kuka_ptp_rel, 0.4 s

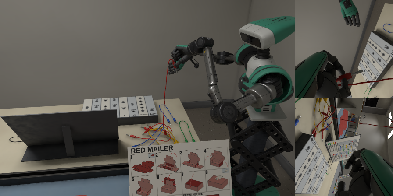R joints 49 58 -35 119 73 -46 -64, 556 -143 276, 84 5 -54, -3 100 3, 18, tips 17 24 107, 17 70 108, 6 44 75, -10 40 66, -21 39 60. L joints 74 38 -23 113 68 -93 -42, 517 154 440, 69 13 -71, -20 98 -1, 2, tips 17 -34 106, 18 -56 108, 6 -45 62, -11 -43 56, -22 -42 51. Torso joints 263. Base. Camera 472 1403 924, 12 -87 -48, -99 -14 0

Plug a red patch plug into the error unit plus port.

R: PTP_REL {A1 2.46, A2 -8.24, A3 -3.25, A4 -3.98, A5 10.51, A6 -1.68, A7 -17.14}
R: GRIP(17.8)
L: PTP_REL {A1 10.34, A2 -5.10, A3 -2.49, A4 -9.41, A5 -0.94, A6 1.04, A7 -7.03}
L: GRIP(0.0)
